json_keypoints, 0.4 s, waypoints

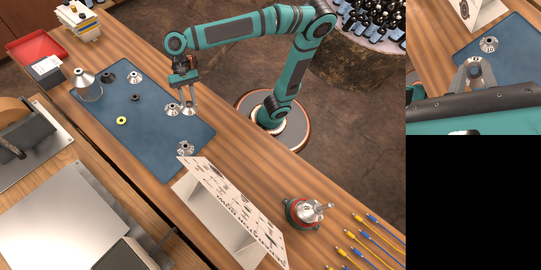R 681 -63 159, 10 66 -75, 99 -15 0, 30. Base. Camera 961 377 874, -31 -35 -88, -84 53 8
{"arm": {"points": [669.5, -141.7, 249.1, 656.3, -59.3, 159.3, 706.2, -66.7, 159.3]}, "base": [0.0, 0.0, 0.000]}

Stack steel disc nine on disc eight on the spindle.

{"arm": {"points": [623.4, 10.9, 282.2, 625.0, 92.9, 194.0, 644.9, 90.1, 194.1]}, "base": [0.0, -0.1, 0.000]}
